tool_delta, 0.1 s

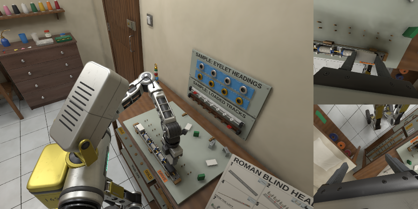R 3 547 68, 0 100 0, -11 0 99, 110. L 61 760 495, 0 100 1, 48 0 -88, 55. Base. Camera 862, -1 64 77, 100 1 0

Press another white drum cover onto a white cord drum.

R500500500500500500500 L485459501501500496490 B500500500
